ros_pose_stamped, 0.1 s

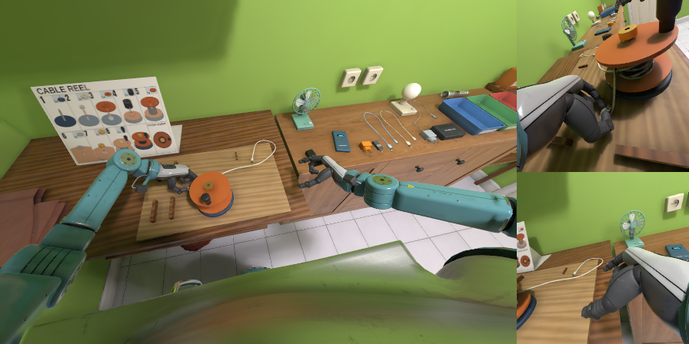R 409 -226 932, 26 78 -57, 95 -31 0, 58, tips 15 -3 124, 15 97 126, 7 43 74. L 480 178 838, -25 -15 -96, -51 86 0, 1, tips 18 -34 107, 20 -56 108, 6 -45 63. Base. Camera 118 -14 1414, 55 -11 -83, -20 -98 0
right_pose: {position: {x: 0.4086, y: -0.2258, z: 0.9316}, orientation: {x: -0.718, y: -0.520, z: -0.375, w: 0.271}}
right_gripper: {position: 0.0578}
right_thumb: {thumb_x: 0.0153, thumb_y: -0.0028, thumb_z: 0.1242}
right_index: {index_x: 0.0149, index_y: 0.0969, index_z: 0.1255}
right_middle: {middle_x: 0.0065, middle_y: 0.0430, middle_z: 0.0738}
left_pose: {position: {x: 0.4804, y: 0.1783, z: 0.8378}, orientation: {x: 0.262, y: -0.954, z: 0.037, w: 0.143}}
left_gripper: {position: 0.0011}
left_thumb: {thumb_x: 0.0185, thumb_y: -0.0342, thumb_z: 0.1067}
left_index: {index_x: 0.0200, index_y: -0.0560, index_z: 0.1080}
left_middle: {middle_x: 0.0065, middle_y: -0.0447, middle_z: 0.0629}
base: {forward: 0.0000, left: 0.0000, turn_left: 0.000}

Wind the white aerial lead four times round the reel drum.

right_pose: {position: {x: 0.4085, y: -0.2255, z: 0.9314}, orientation: {x: -0.718, y: -0.520, z: -0.375, w: 0.271}}
right_thumb: {thumb_x: 0.0159, thumb_y: -0.0025, thumb_z: 0.1245}
right_index: {index_x: 0.0149, index_y: 0.0969, index_z: 0.1256}
right_middle: {middle_x: 0.0065, middle_y: 0.0430, middle_z: 0.0734}
left_pose: {position: {x: 0.4804, y: 0.1784, z: 0.8377}, orientation: {x: 0.262, y: -0.954, z: 0.037, w: 0.143}}
left_gripper: {position: 0.0038}
left_thumb: {thumb_x: 0.0190, thumb_y: -0.0318, thumb_z: 0.1066}
left_index: {index_x: 0.0192, index_y: -0.0578, index_z: 0.1069}
